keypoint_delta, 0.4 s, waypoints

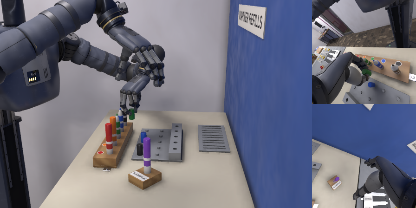R -45 194 820, 0 100 0, 92 0 -39, 96, tips 15 -12 123, 21 106 124, 4 106 125, -13 107 122, -28 104 102. L -92 390 1141, 1 100 0, 76 0 65, 14, tips 15 -31 124, 24 -59 126, 6 -61 125, -10 -41 57, -22 -40 52. Base. Camera 517, 0 31 95, 100 1 0

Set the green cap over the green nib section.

R500500500 L458457467489500491509499508t501492498i499505498m500504499r500499499l500500500 B500500500
